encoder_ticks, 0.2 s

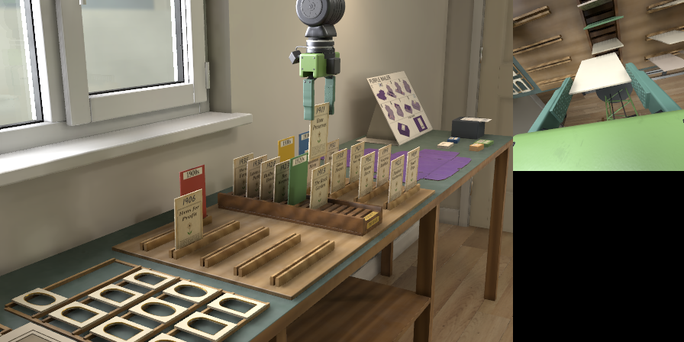R joints 12 37 129 1 14 1, 656 -128 282, 0 0 -100, -25 -97 0, 89. Torso joints 816. Camera 326 1229 489, 33 -91 -24, -94 -34 -2
2187,2469,3515,2058,2206,2063,89,816

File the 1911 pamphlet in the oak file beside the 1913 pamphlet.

2212,2470,3527,2047,2195,2048,87,816
